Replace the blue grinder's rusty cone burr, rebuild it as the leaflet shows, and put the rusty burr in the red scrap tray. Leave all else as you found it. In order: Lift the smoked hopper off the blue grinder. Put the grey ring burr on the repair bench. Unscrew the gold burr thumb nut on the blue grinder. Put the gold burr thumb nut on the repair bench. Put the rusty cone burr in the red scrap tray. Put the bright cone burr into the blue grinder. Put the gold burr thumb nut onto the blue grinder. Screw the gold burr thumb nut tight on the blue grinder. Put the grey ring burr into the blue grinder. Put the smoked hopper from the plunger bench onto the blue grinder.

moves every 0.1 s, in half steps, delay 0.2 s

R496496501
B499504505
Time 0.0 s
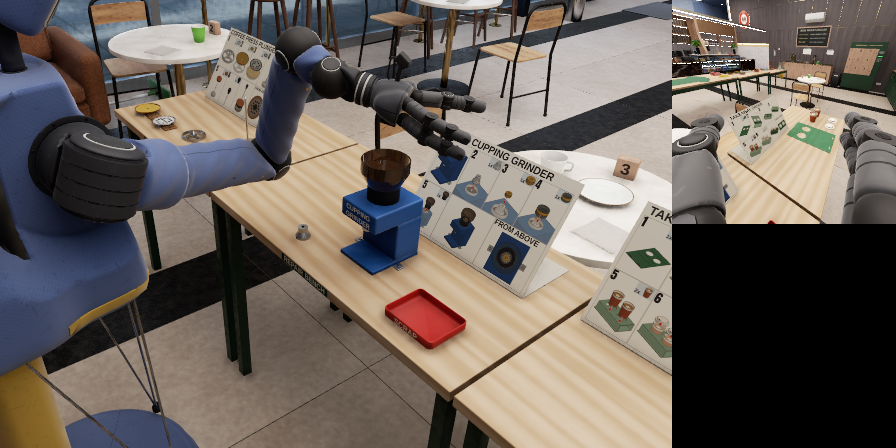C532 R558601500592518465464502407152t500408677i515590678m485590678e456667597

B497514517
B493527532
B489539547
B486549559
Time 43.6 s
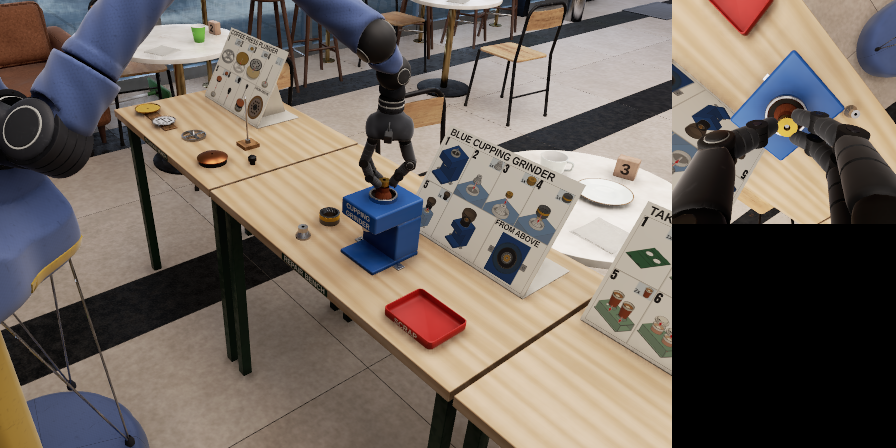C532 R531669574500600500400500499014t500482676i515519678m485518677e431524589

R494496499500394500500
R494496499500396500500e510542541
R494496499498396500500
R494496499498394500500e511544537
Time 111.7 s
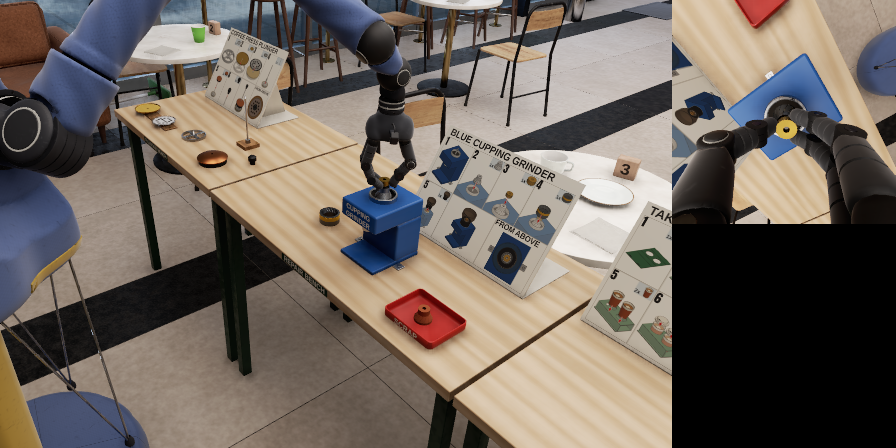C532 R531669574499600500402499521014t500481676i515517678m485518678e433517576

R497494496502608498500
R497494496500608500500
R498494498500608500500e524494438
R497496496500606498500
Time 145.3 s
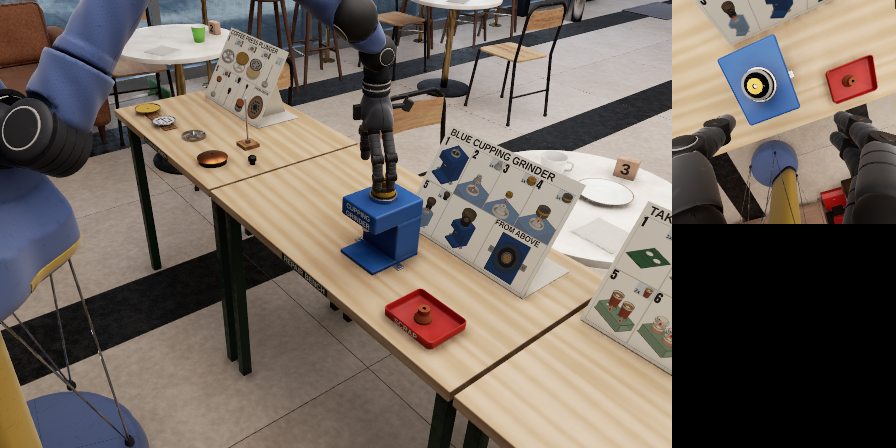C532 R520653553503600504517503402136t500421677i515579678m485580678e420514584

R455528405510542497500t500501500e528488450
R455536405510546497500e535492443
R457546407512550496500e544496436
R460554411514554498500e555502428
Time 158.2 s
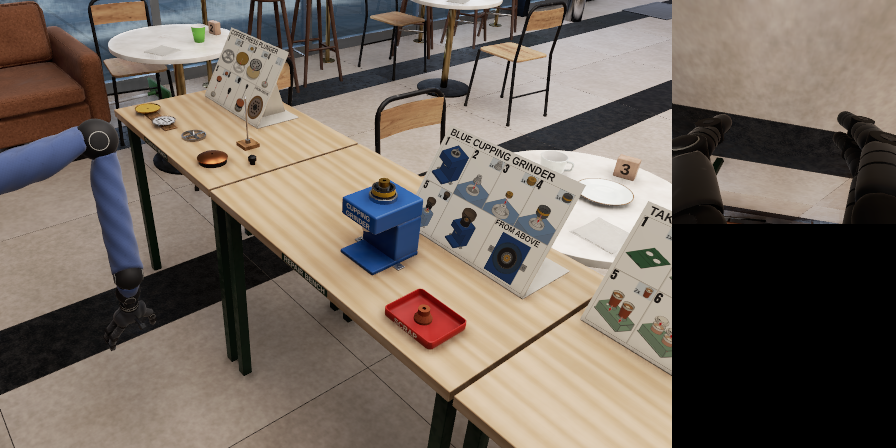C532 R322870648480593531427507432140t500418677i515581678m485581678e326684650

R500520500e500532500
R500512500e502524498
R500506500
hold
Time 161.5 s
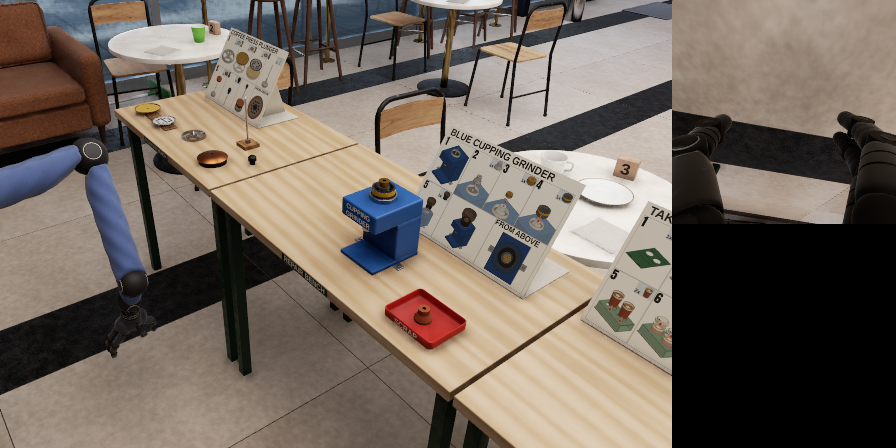C532 R322876648480593531427507432140t500418677i515581678m485581678e302712681

Re482536517
Re480538519
Re478538519
hold
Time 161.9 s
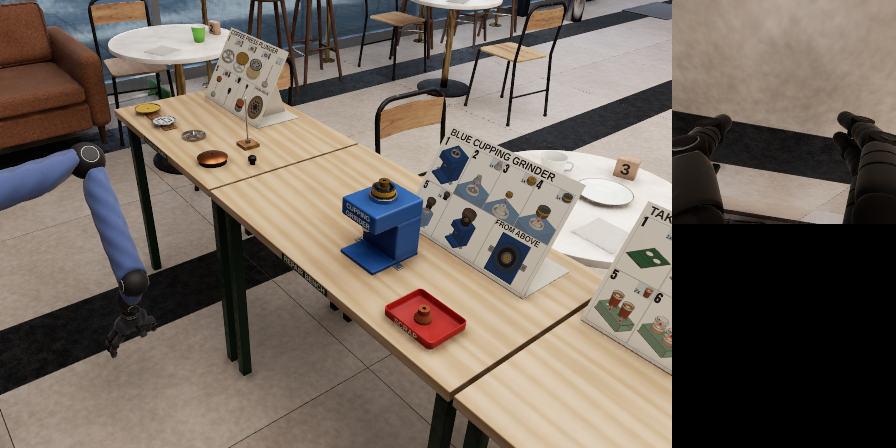C532 R322876649481593531427507432140t500418677i515581678m485581678e296719686

Re478544515
Re470552520
R498500498e476544515
Re492526503
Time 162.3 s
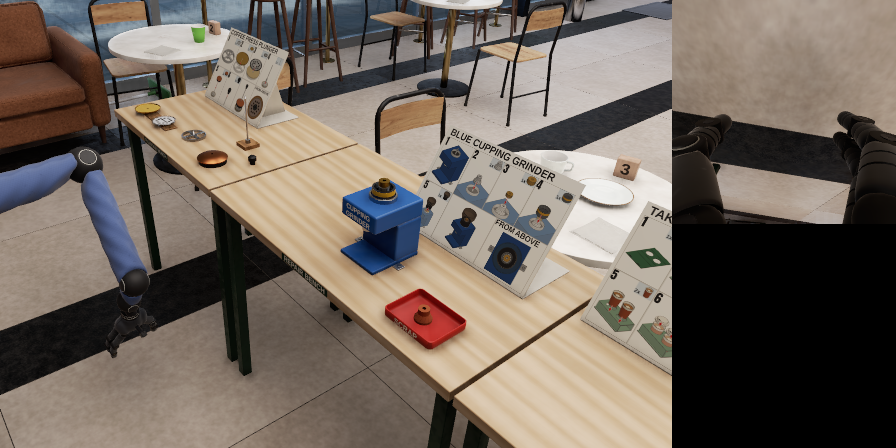C532 R322876649480593531427507432140t500418677i515581678m485581678e291726690

R500498498
hold
hold
R502494514t500499500e509480495
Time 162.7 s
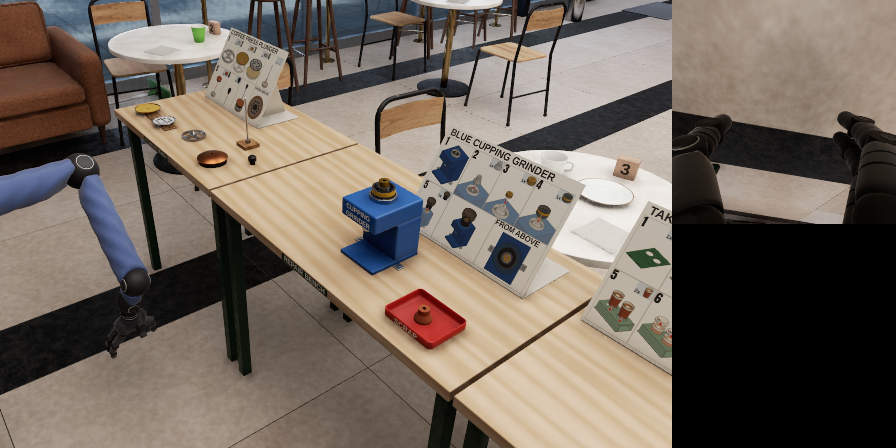C532 R322876648481593531427507432140t500418677i515581678m485581678e289729691

R505492534e509462495
R510488561e491462507
R513488583
R515488599
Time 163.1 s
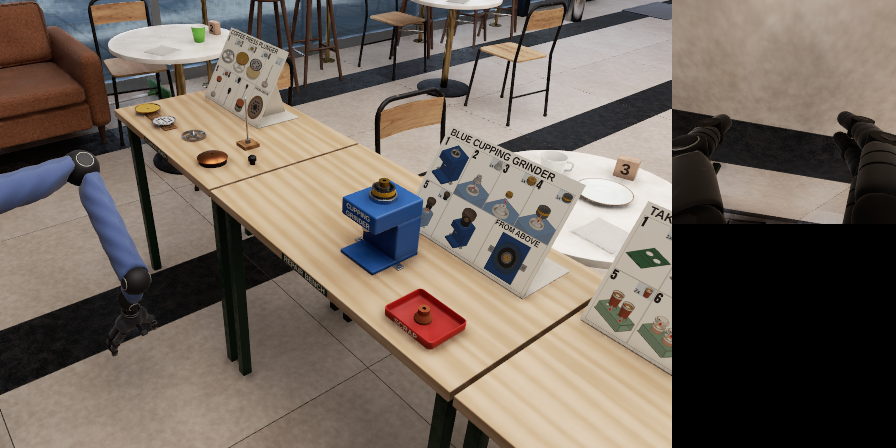C532 R323876653480593531427507432141t500417677i515581678m485581678e289723691

R521490608
R525494612
R529498609503502496500
R529502597512506486500e472508518
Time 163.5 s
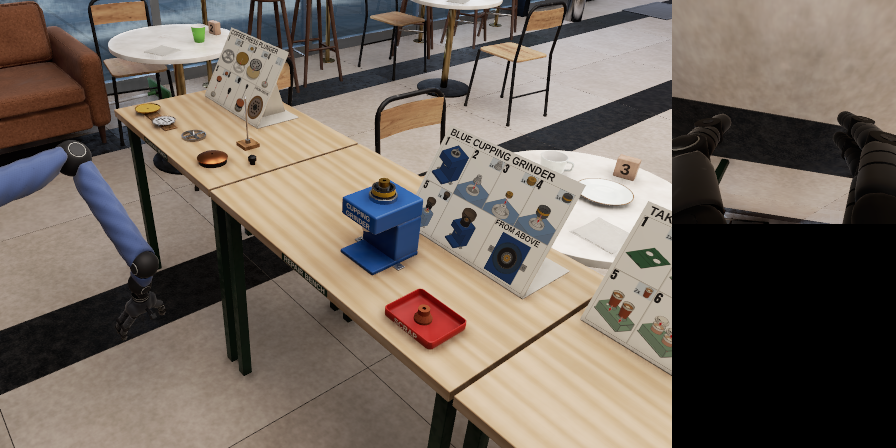C532 R327874675480593530427506432141t500417677i515581678m485581678e280718697

R529506581521510479500
R522508562525506472500
R518506542524500469500e478518513
R514506528522494467500
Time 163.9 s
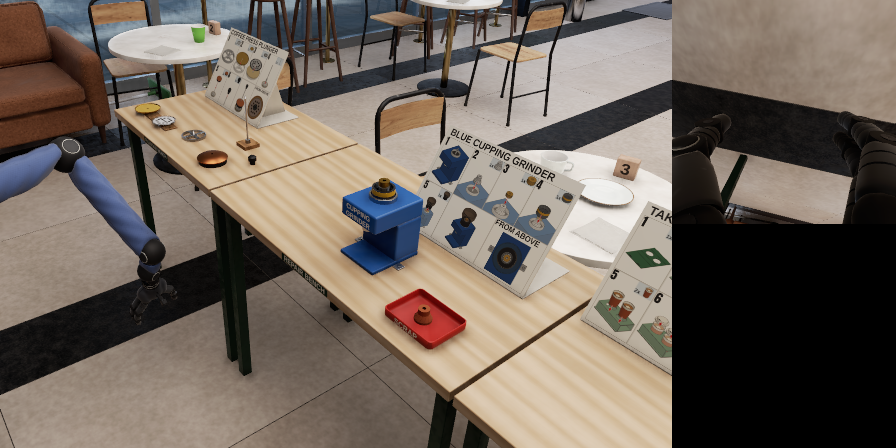C532 R333876695490591540425520437141t500417677i515581678m485581678e275718699

R513506520520490465500
R510506515516486466500
R508506513513486464500
R508506513511486464500
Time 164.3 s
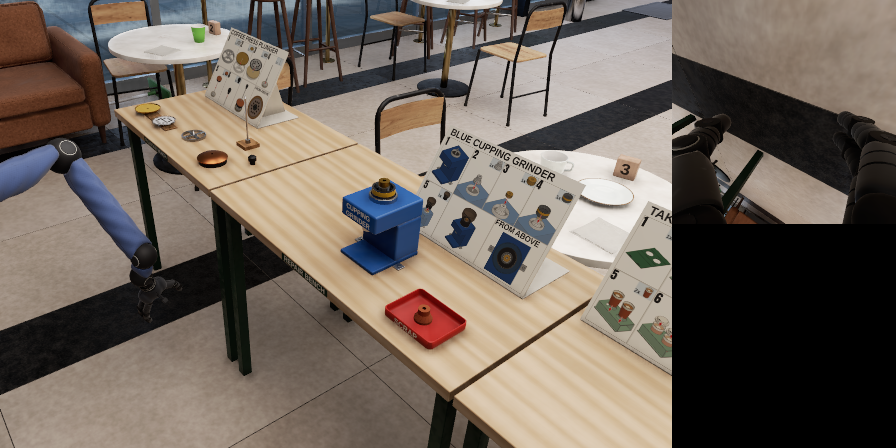C532 R337877702508584553437546438141t500417677i515581678m485581678e270723702

R508506511509484464500
R506506511507484465500
R507506509505484465500
R505504509505484465500
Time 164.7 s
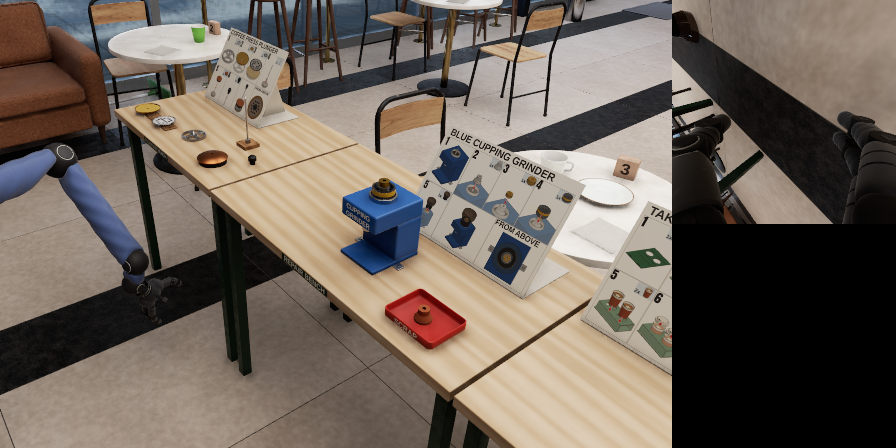C532 R339879705522576561458564435141t500417677i515581678m485581678e264729704

R507504509503486463500
R505506509501486464500
R505506509501488464500
R505504507499490466500
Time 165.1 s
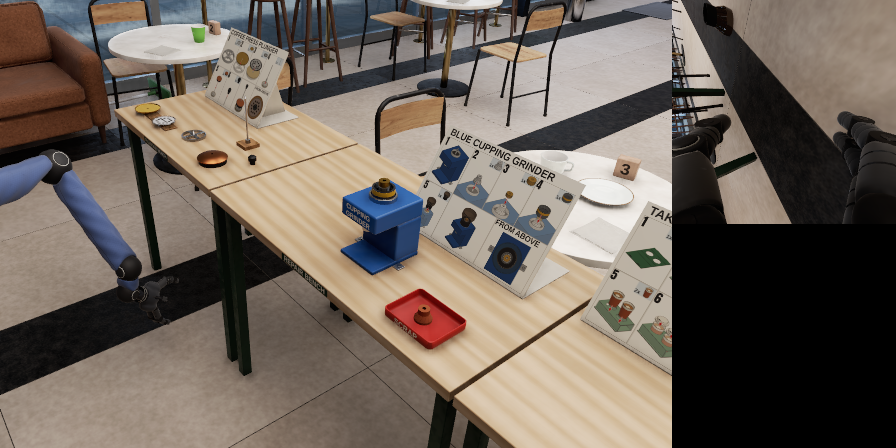C532 R341881708533567567484574434141t500417677i515581678m485581678e257735706

R505504505500492470500e488518502
R504504503499492474500e435554515
R503504504497494480500e398576520
R503500504498496482500e392588510
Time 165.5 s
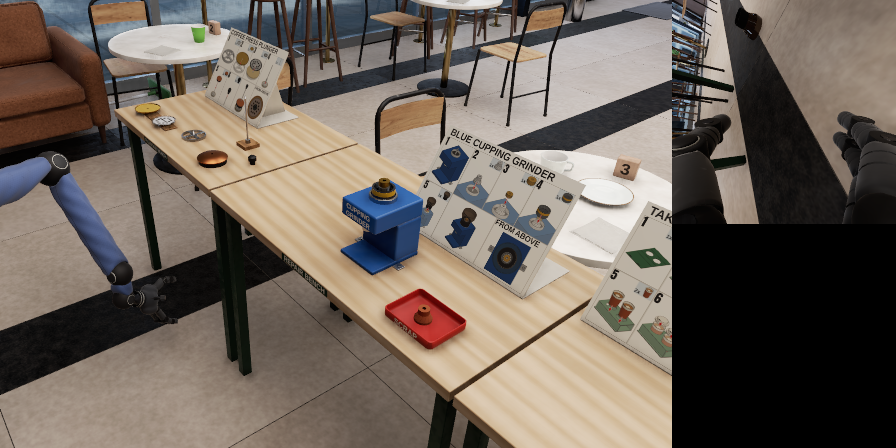C532 R342882710542558570508575434141t500417677i515581678m485581678e250741708

R504500501500498484500e399596499
R502502502500498484500e412600488
R503502504499498480500e422604476
R503504504499496474500e431612465
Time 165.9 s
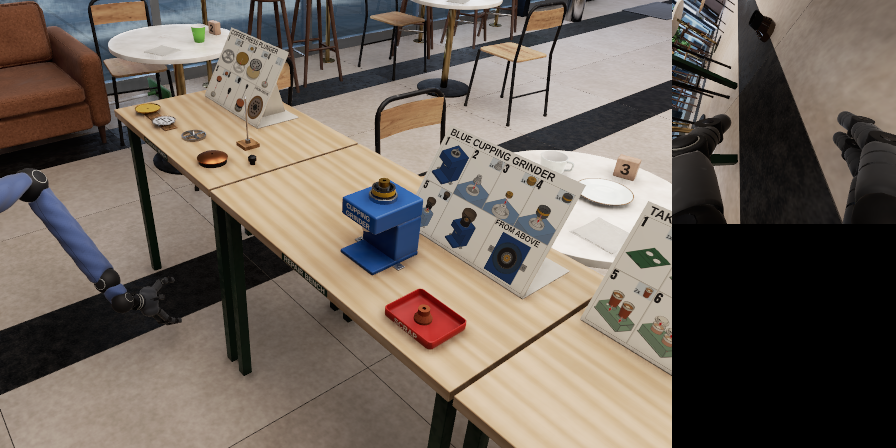C532 R343883710545554571519572433141t500417677i515581678m485581678e225763708

R504506503498496470500e450604460
R507508507497494466500e468590460
R509506507497494462500e470590454
R509508507497494460500e456602441
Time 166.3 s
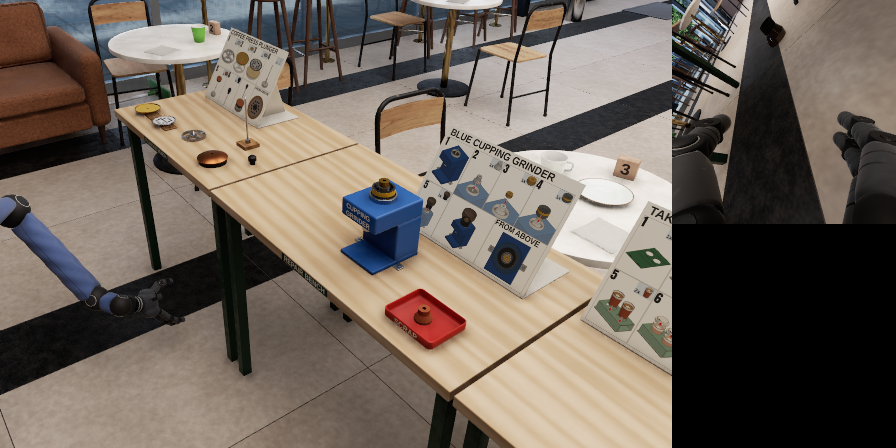C532 R344884712551548572535565432141t500417677i515581678m485581678e212784700

R509508507495494460500e446612429
R509508507495496460500e441612419
R509508507493496461500e444610411
R509508507493498461500e451602406
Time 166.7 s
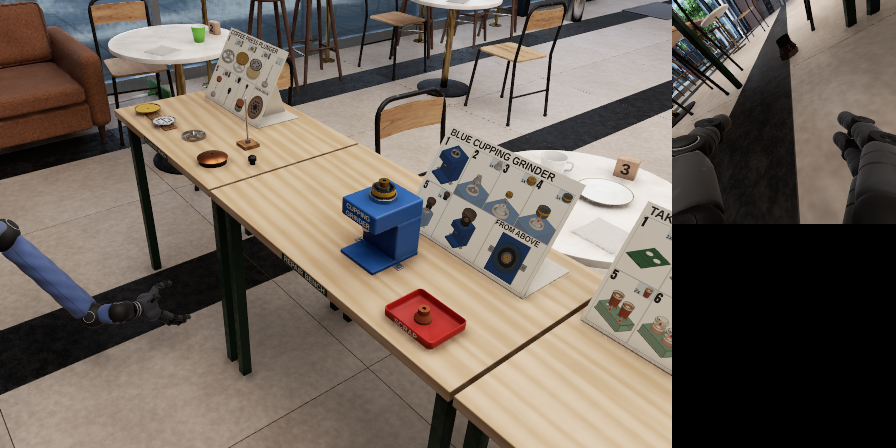C532 R346886714558536573555549432141t500417677i515581678m485581678e201805687

R511510509493498461500e459596403
R511512509491498461500e469590401
R513514508489500463500e479582402
R514512512489502463500e496560424
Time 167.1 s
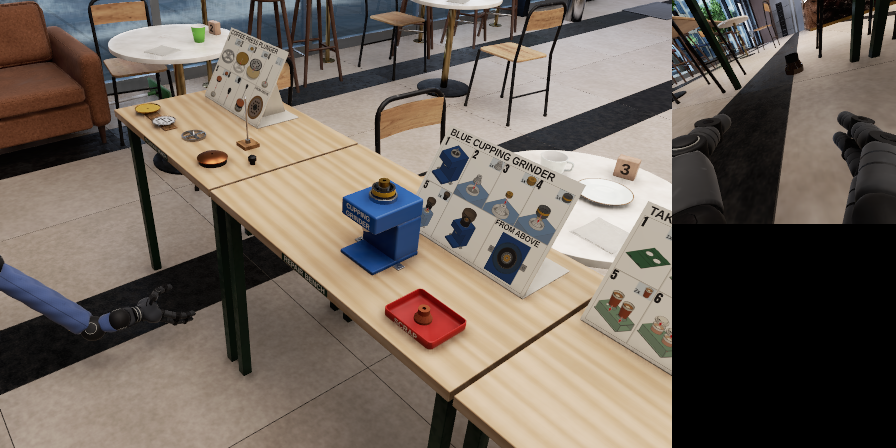C532 R348888716564524573568527431141t500417677i515581678m485581678e192825667

R516514514491502465500e512538452
R516514514493502475500
R514512512496502486500
R509506509499500492500
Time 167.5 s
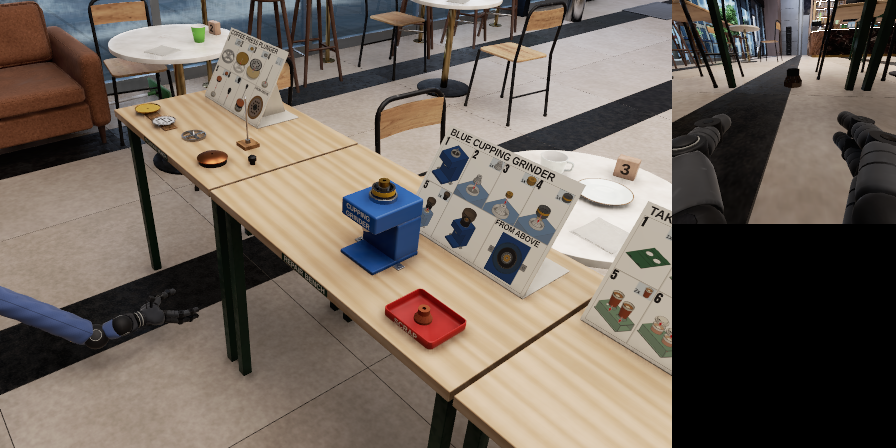C532 R351892719569513571571504430141t500417677i515581678m485581678e193834656

hold
R500494500500500500500
R500494500
hold
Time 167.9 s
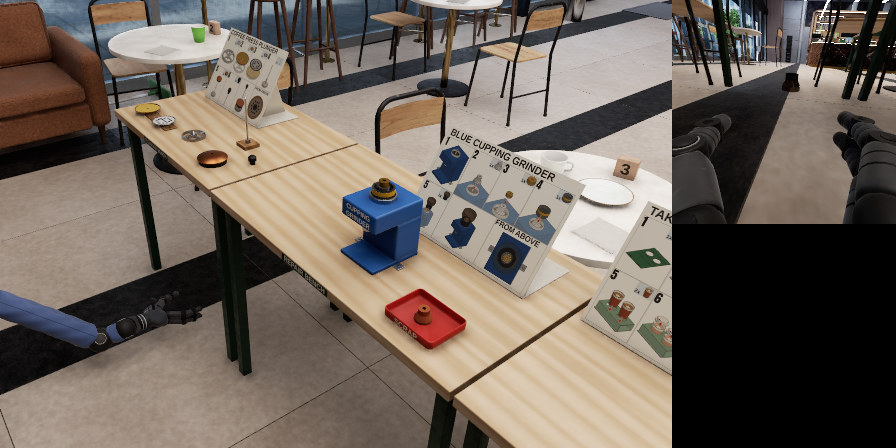C532 R353893721570510571571500430141t500417677i515581678m485581678e195835655

B501497500
B503491500
B505484500
B507477500
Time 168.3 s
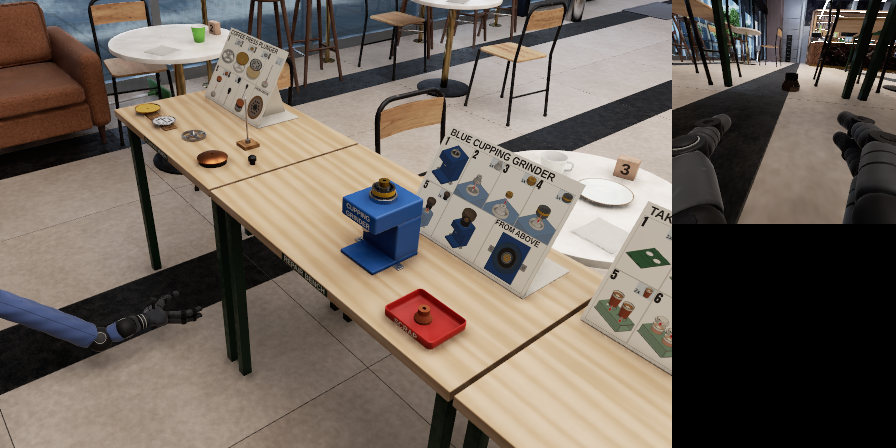C532 R354893721570511571571500430141t500417677i515581678m485581678e196835656

B509470500
B510463500
B512457500
B514452500
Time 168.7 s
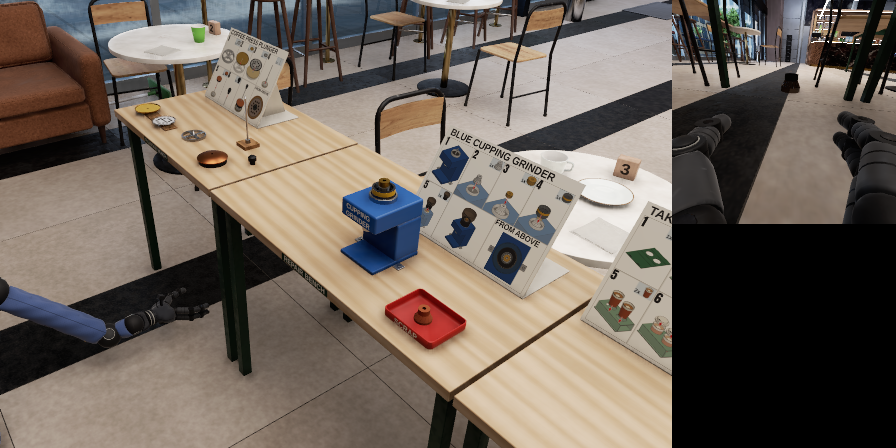C532 R362893728570511571571500430141t500417677i515581678m485581678e206835664

B515448500
B516444500
B518440500
B519437499
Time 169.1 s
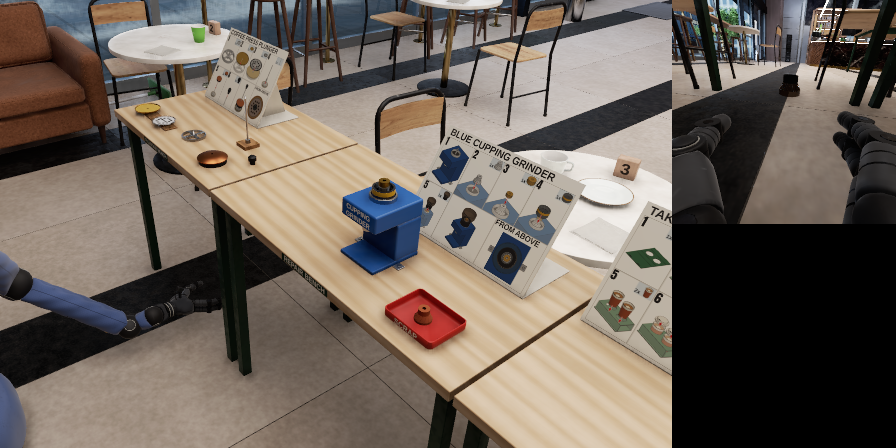C532 R379893742570511571571500430141t500417677i515581678m485581678e224835679

B519435499
B519434500
B519435500
B519435500
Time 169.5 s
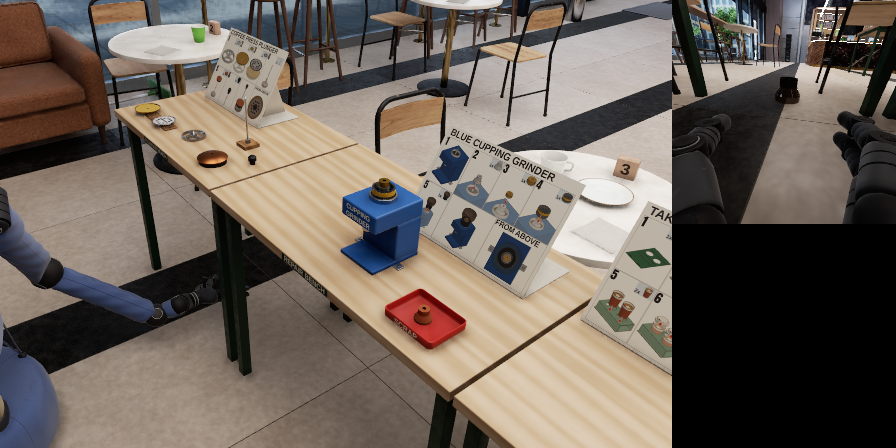C532 R401893760570511571571500430141t500417677i515581678m485581678e246835697

B518436500
B518438500
B517441500
B516445500
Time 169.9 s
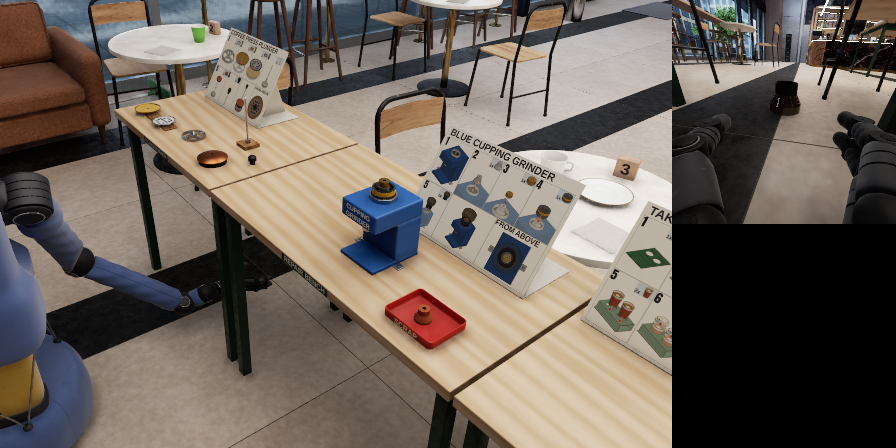C532 R424893778570511571571500430141t500417677i515581678m485581678e268835715

B515449499
B513455499
B511461500
B509467500
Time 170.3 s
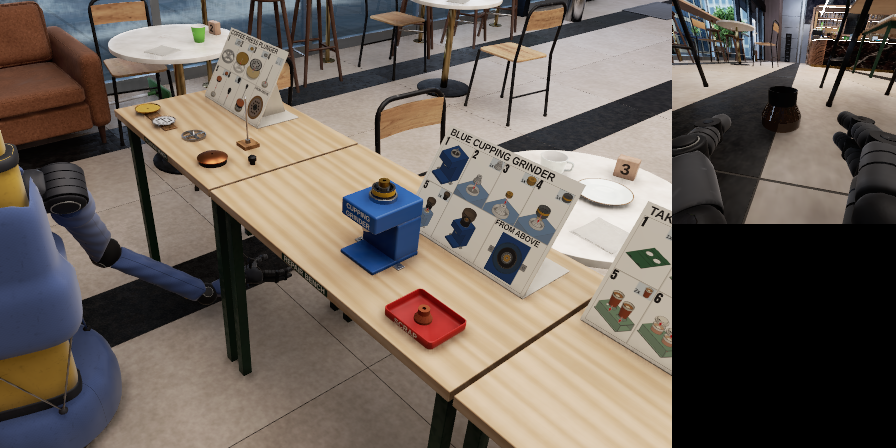C532 R442893793570511571571500430141t500417677i515581678m485581678e285835729

B508473500
B506480500
B504487500
hold
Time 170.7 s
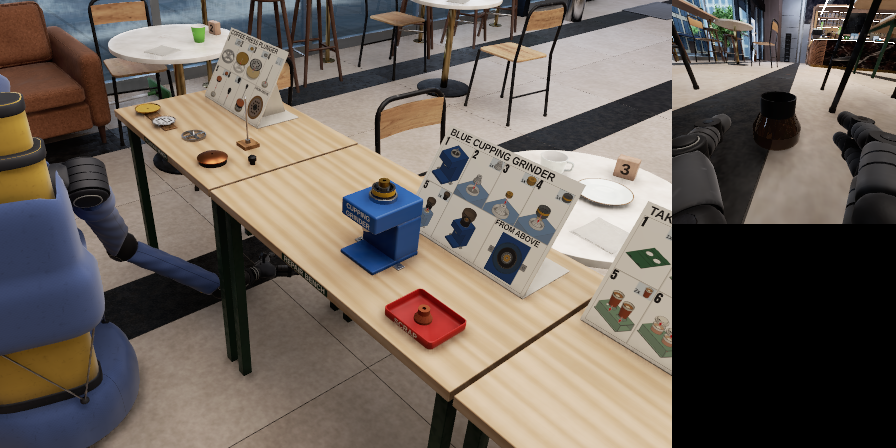C532 R453893802570511571571500430141t500417677i515581678m485581678e295835737

hold
hold
hold
hold
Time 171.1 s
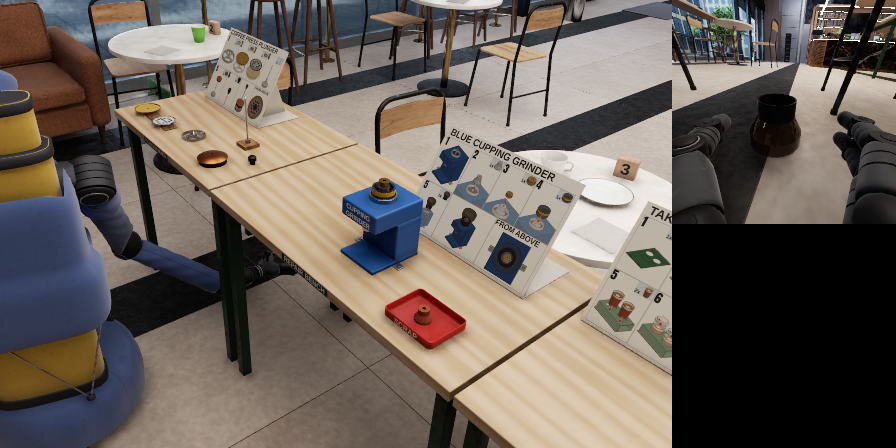C532 R455893803570511571571500430141t500417677i515581678m485581678e296835738

hold
hold
R505504509t500508500i500493500m500493500
R513512520t500512500i500489500m500489500
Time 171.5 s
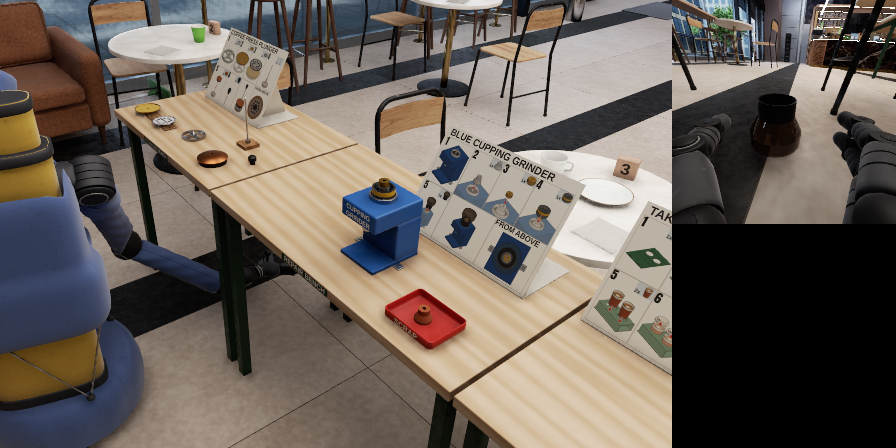C532 R455893803570511571571500430141t500417677i515581678m485581678e296835738

R522518531502500498500i500489500m500489500
R527520539504500497500t500507500i500496500m500496500
R530522542504500497500t500504500i500496500m500496500
R532518542503500496500t500495500i500498500m500498500
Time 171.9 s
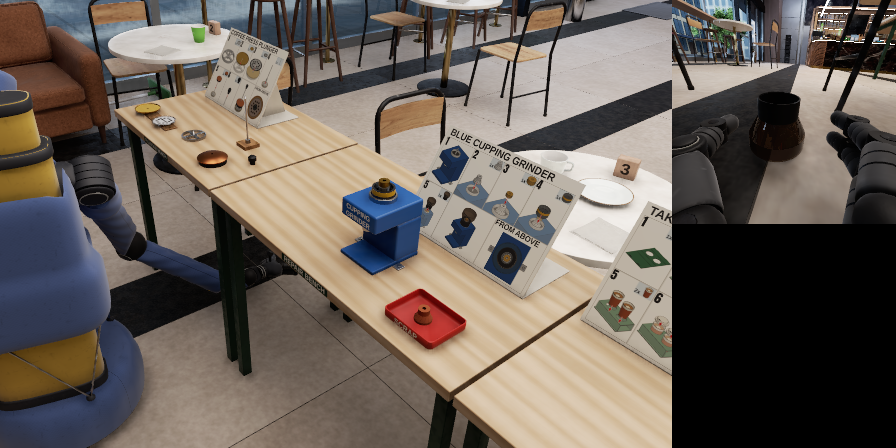C532 R459897809570509571571500430118t500429677i515570678m485570678e303836738

R530512540503498496500t500502501i500492501m500492501e562502496
R529508536504498497500t500502499i500498500m500498500
R526504529504500499500t500506500i500497500m500497500
R522502525502500500500t500512500i500492500m500492500
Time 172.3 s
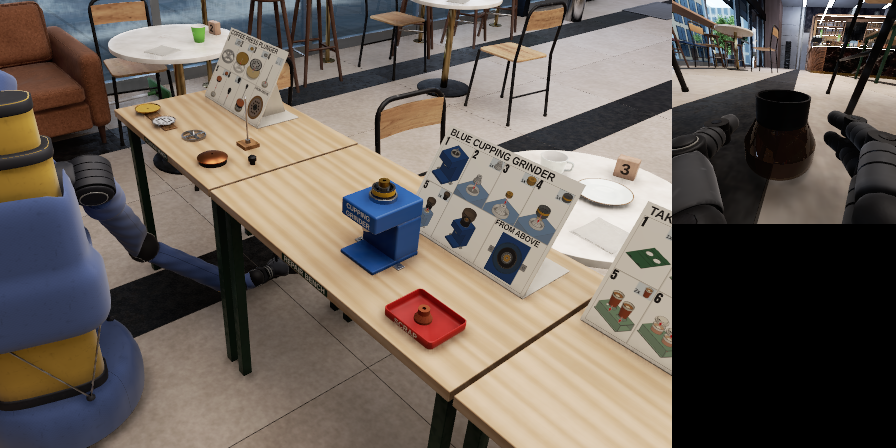C532 R465901818570505571571500430112t500430678i515565679m485565679e316837737

R519496522t500501500i500499500m500499500
R516496516t500498499i500503499m500503499
R509496509t500494499
hold
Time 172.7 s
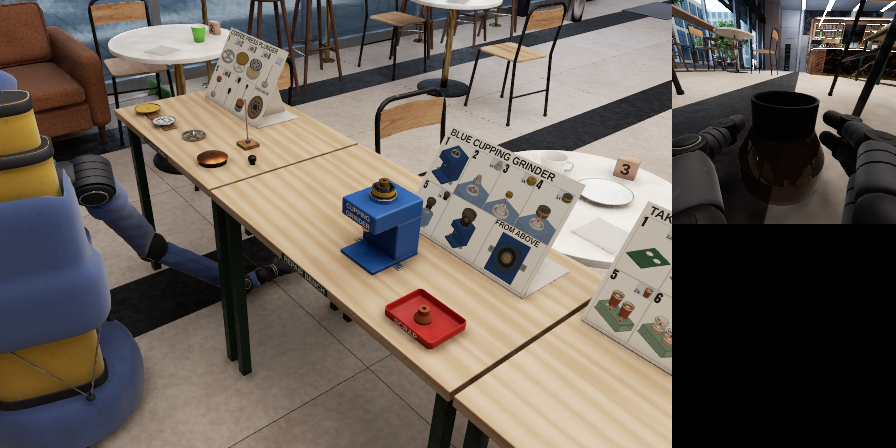C532 R470902823570504571571500430105t500435677i515563679m485563679e322836737

hold
Rt500507500i500495500m500495500
Rt500516500i500487500m500487500
Ri500487500m500487500
Rt500508500i500487500m500487500
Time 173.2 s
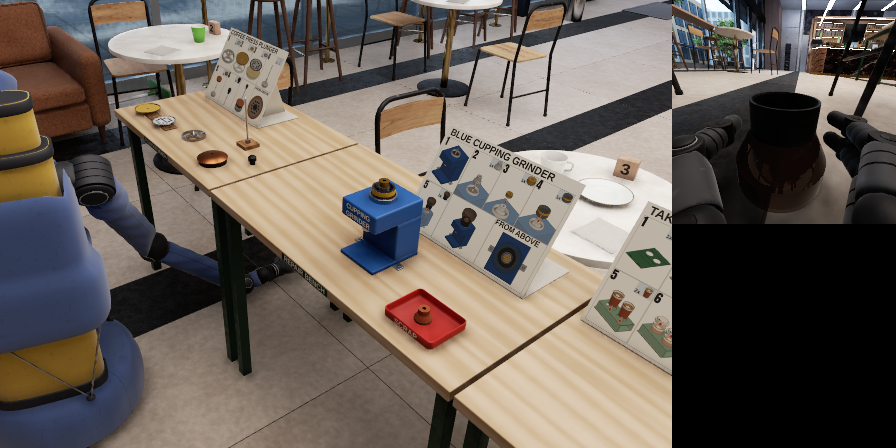C532 R470902824570504571571500430106t500435677i515564678m485564678e323836737

Rt500494500i500487500m500501500
Ri500498500m500497500
Rt500503500i500497500m500493500
Rt500513500i500494500m500486500
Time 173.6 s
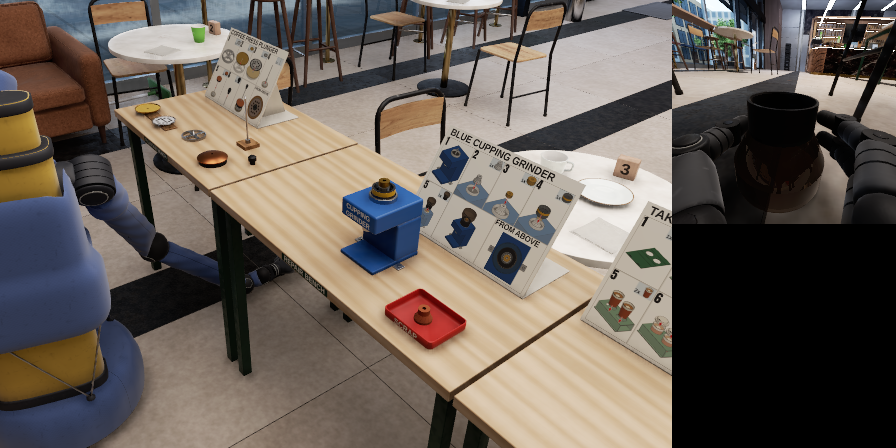C532 R470902823570504571571500430088t500442677i515548678m485556678e323836737

Rt500515500i500491500m500486500
Rt500519498i500486498m500481498
Rt500519498i500488498m500479498
Ri500488498
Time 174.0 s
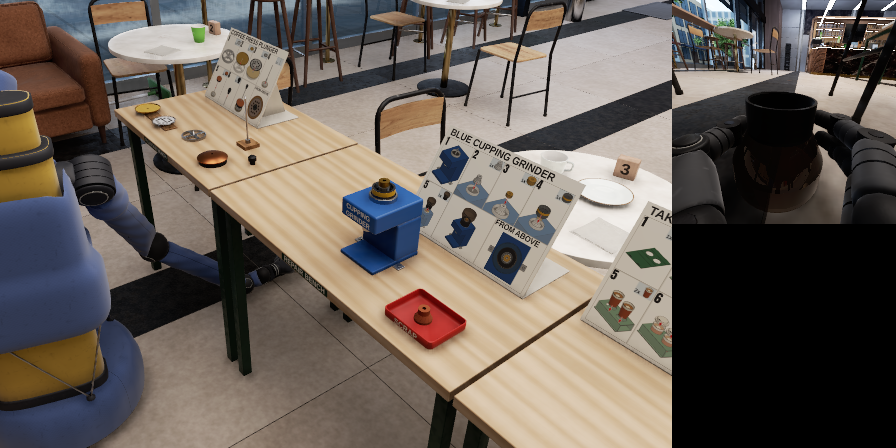C532 R470902824570504571571500430082t500444677i515544678m485553678e323836737

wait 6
R500488500
R500478500
R500458500
R499440496500500498500
R495424491495500491500e461486523
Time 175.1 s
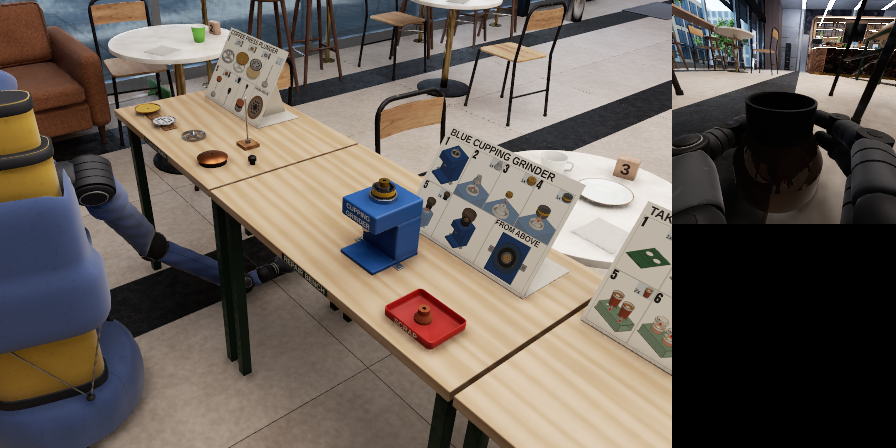C532 R470899823570504571571500430081t500445677i515544678m485553678e320835739

R492416485488500483500e454488518
R490420485476498473500e454500502
R489430481467498464500e459512483
R489442481462498459500e464520473
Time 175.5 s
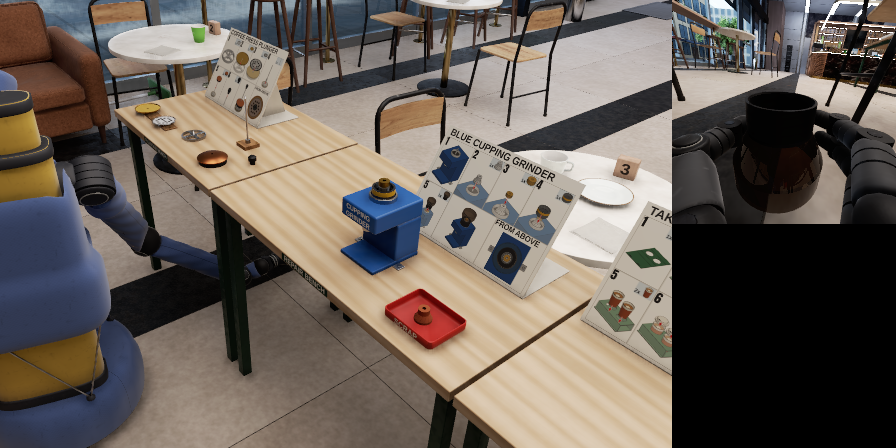C532 R469884821570503571571489430081t500445677i515544678m485553678e310833742

R490450483462498459500e471522468
R492456483462498457500e475524463
R490460483462500459500
R492460483460500459500
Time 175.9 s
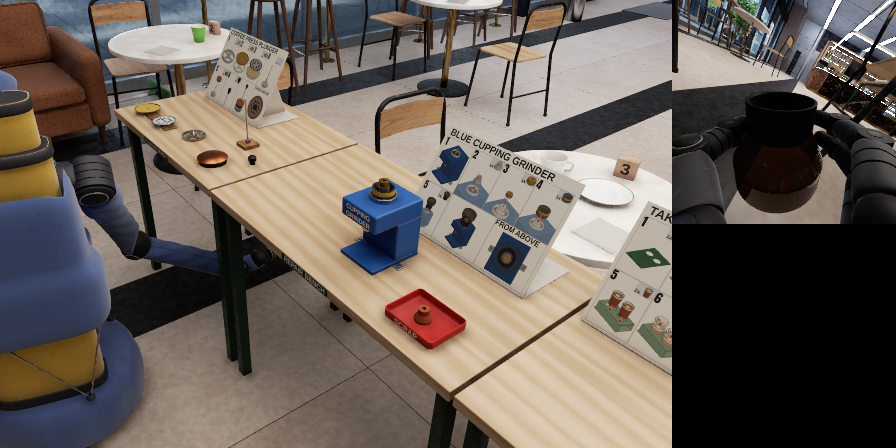C532 R466873817570503571563451440081t500444677i515544678m485553678e303837736

R490464483460498459500
R492466483462498459500e490524455
R490468483462498459500e488522457
R490466483462500457500e490522455
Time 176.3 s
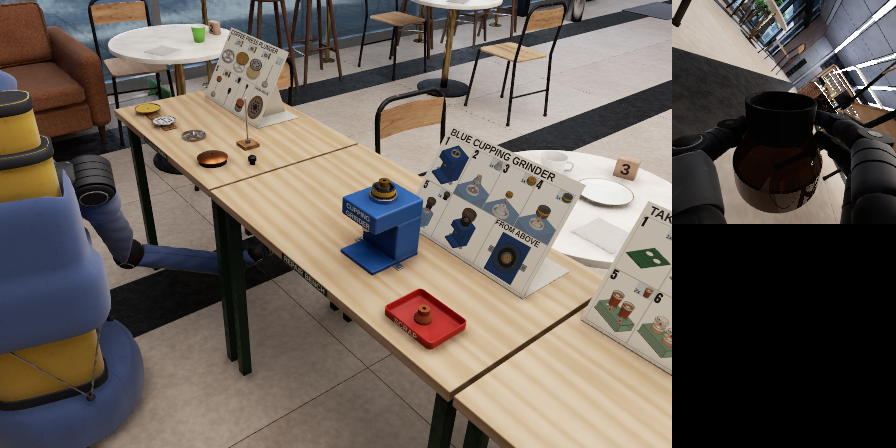C532 R465865814570503571543419461081t500444677i515544678m485553678e299843727

R489468481460500459500e492524453
R490470483460498459500e494524452
R490470483460498459500e498524452
R489472481462500459500e497522450
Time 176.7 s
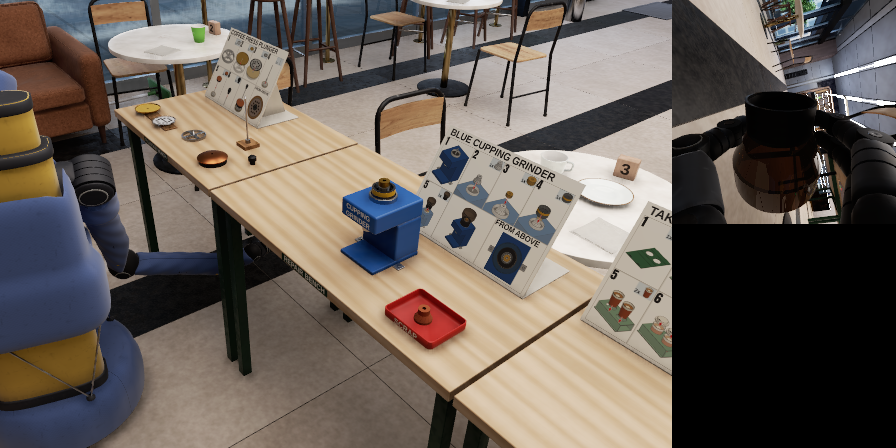C532 R462859810570502571515402488081t500444677i515544678m485553678e296847717

R487470482462500459500e497520448
R489470481462498459500e501518449
R489470481460498459500e501518449
R487472480460500459500e501518447
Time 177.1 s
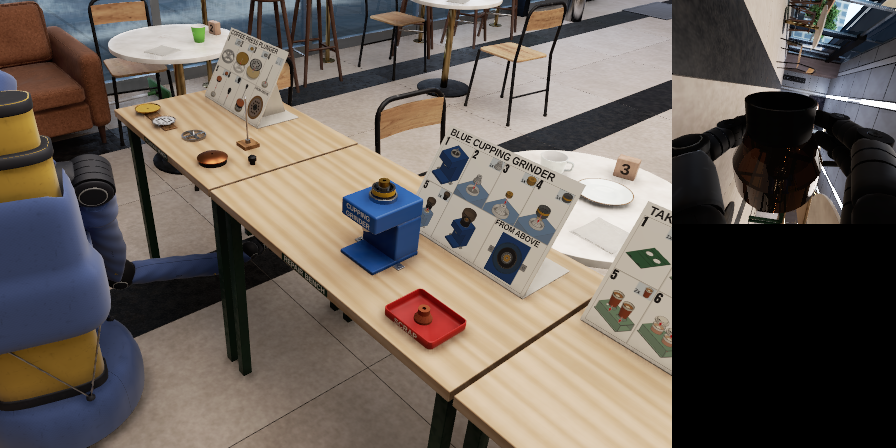C532 R460854807570501571484403516081t500444677i515544678m485553678e296852706

R485470480460500459500e492510471
R487470480462500459500e483500496
R487470480462500459500e481496507
R485468478460500459500e478496503
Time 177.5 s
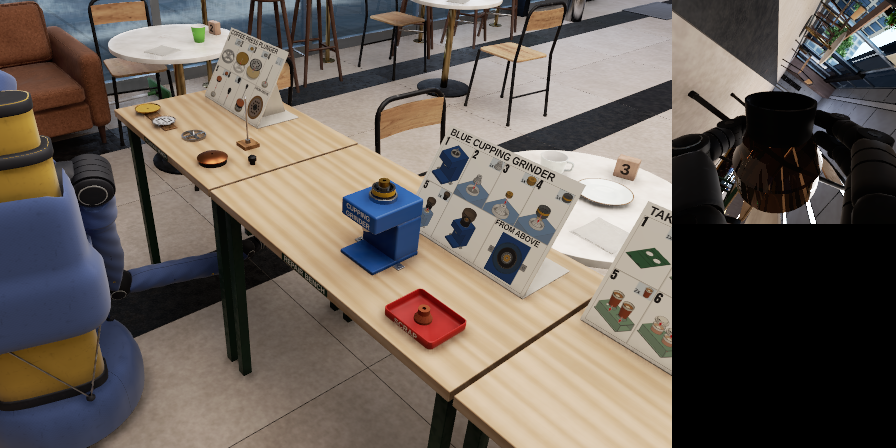C532 R457848803570500571457421543081t500444677i515544678m485553678e294854700

R483466476460500459500e478496501
R482464474460500459500e478496501
R480464470462500459500e476496499
R475460465462500459500e469492506
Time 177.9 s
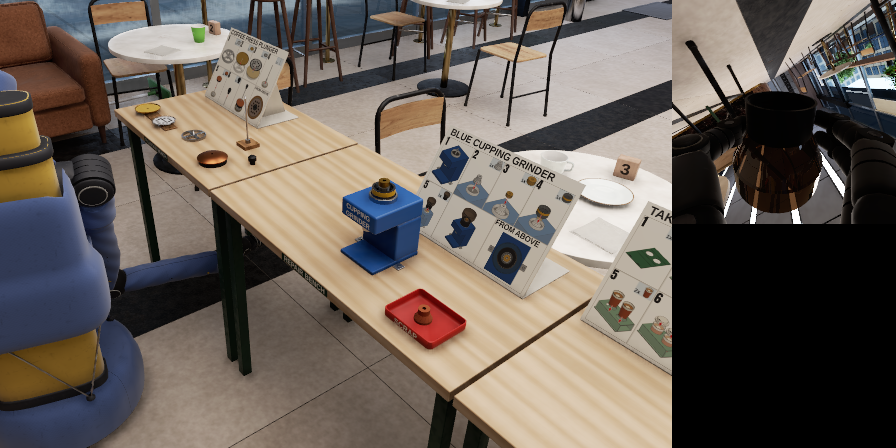C532 R454842798571499571437453562081t500444677i515544678m485553678e289853700

R470454460462500461500e461488513
R466446454472500469500e458490506
R459442447483500480500e455490496
R456442445e454488500
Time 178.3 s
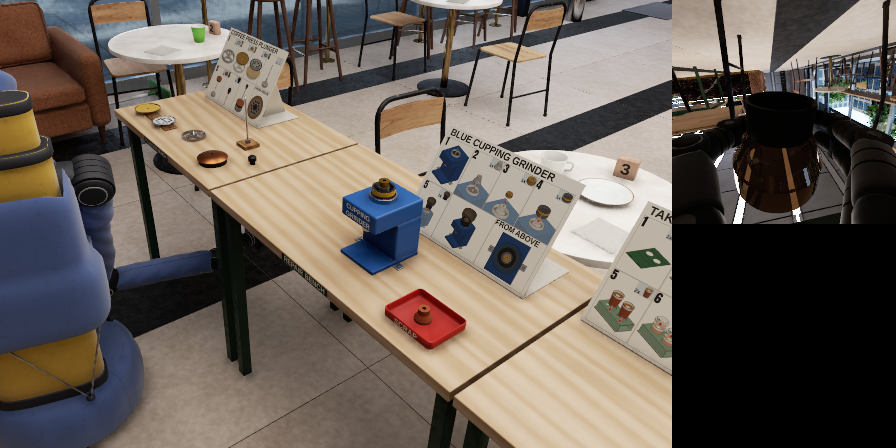C532 R448834790570499571429492570081t500444677i515544678m485553678e281851701

R457446449e451478523
R467458462502500500500e459474540
R476472475e473482528
R490486487
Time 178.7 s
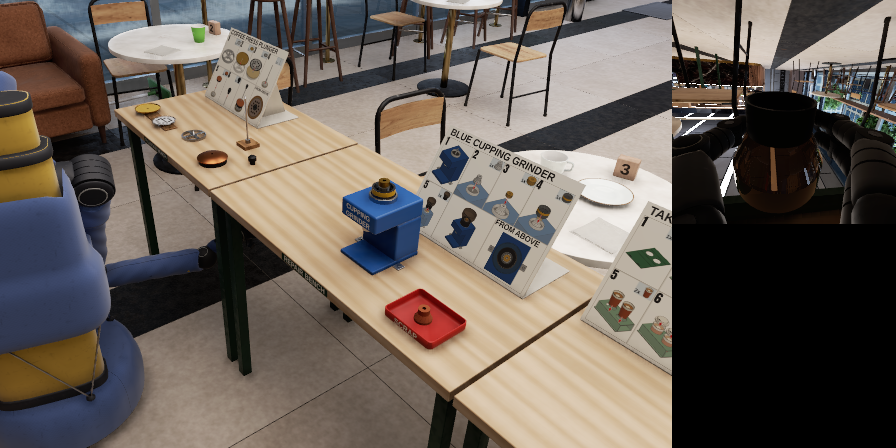C532 R439823778570498571429500570081t500444677i515544678m485553678e271847704

hold
hold
hold
hold
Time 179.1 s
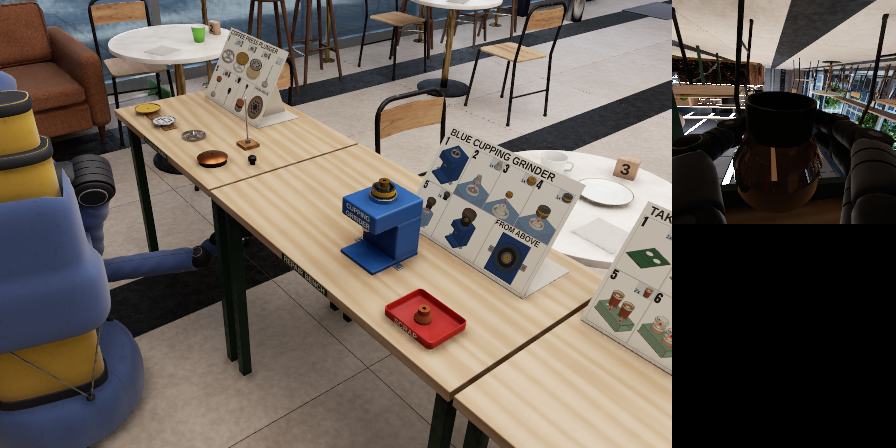C532 R437821776570498571429500570081t500444677i515544678m485553678e269846705

Re497490523
Re494480545
Re495474553
R500496500e497476551
Re498484533
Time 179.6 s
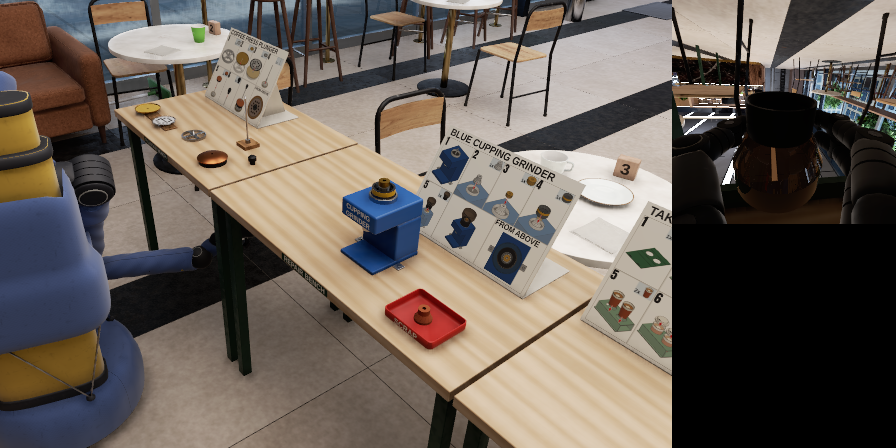C532 R437821776571498571429500571081t500444677i515544678m485553678e268843713

hold
hold
hold
B499501500
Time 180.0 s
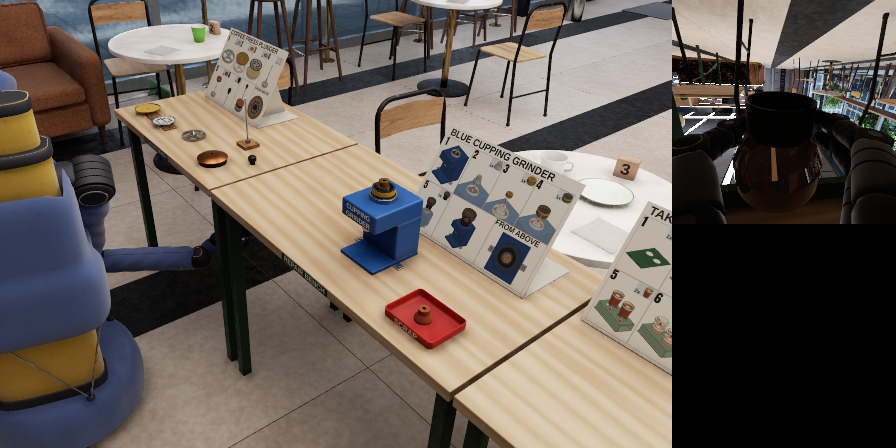C532 R438821776571498571429500571081t500444677i515544678m485553678e268841717

B497506500
B494513500
B491521500
B487528499
B484534499
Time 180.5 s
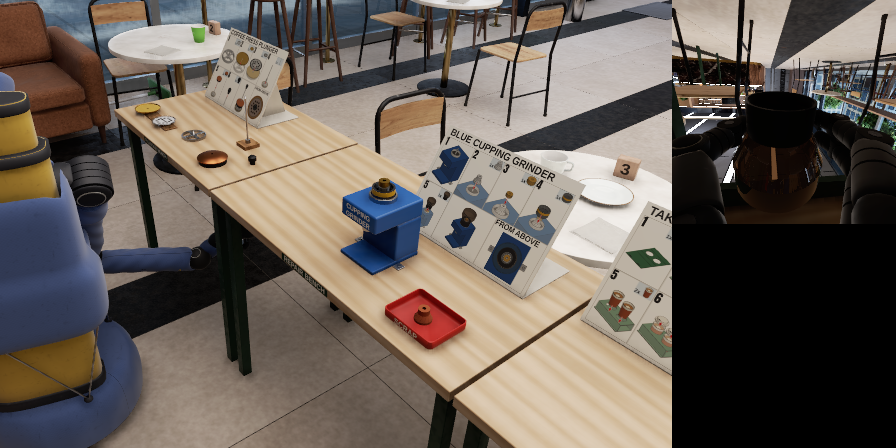C532 R435821773571498571429500571081t500444677i515544678m485553678e264841712

B481540499
B479546499
B476552499
B474555499
